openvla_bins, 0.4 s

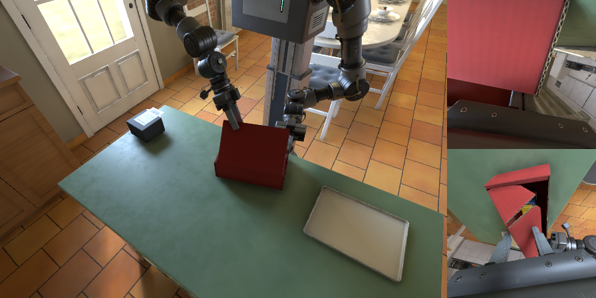R 49 -90 816, 41 86 30, 32 -45 84, 44. L 221 1 822, -31 72 -62, 95 17 -27, 2. Camera 1509, -6 -70 -71

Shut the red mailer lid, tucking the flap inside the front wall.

126 143 131 128 128 128 102 128 128 128 128 129 128 33
